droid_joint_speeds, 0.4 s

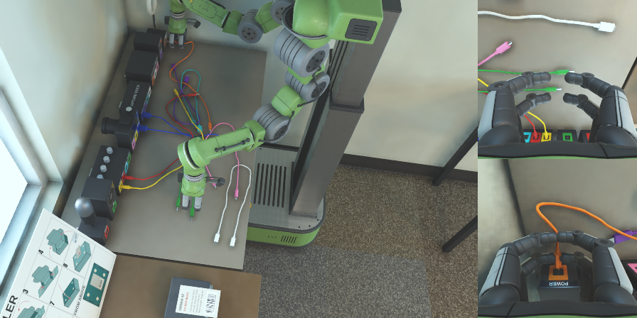R joints 12 11 19 77 131 134 29, 524 -293 20, 1 0 -100, 0 100 0, 0, tips 18 -5 129, 18 5 129, -18 10 129, -18 -10 129. L joints 46 -23 58 78 120 147 -16, 329 453 74, 0 0 -100, 0 100 0, 18, tips 18 17 131, 18 -17 130, -18 -17 130, -18 17 130. Torso joints 689. Base. Camera 207 1142 1337, 0 -57 -82, -99 -11 8

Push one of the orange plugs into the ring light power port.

[-0.02, 0.11, -0.05, -0.10, 0.04, -0.06, 0.06, 1.00, 0.000, 0.000, 0.000, 0.000, 0.000, 0.000, 0.000, 0.000, 0.000, 0.000, 0.000, 0.000, 0.00, 0.00, 0.00, 0.00, 0.00, 0.00, 0.00, 0.86, 0.000, 0.000, 0.000, 0.000, 0.000, 0.000, 0.000, 0.000, 0.000, 0.000, 0.000, 0.000, 0.000, 0.000, 0.000, 0.000]
